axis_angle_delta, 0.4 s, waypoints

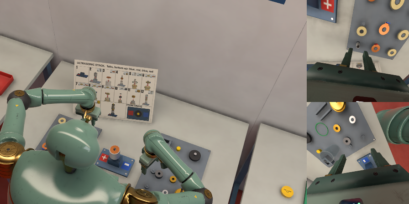R 376 -188 151, 0 0 -100, -93 37 0, 76. L 515 177 97, 0 1 -100, 0 100 1, 32. Base. Camera -391 -360 1641, 59 15 -79, 33 -94 7

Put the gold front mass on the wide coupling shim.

right position: -1.6 -9.9 -1.3; rotation: -0.01 0.00 1.00 37.1
left position: 0.0 0.0 0.0
base: 0.0 0.0 0.0
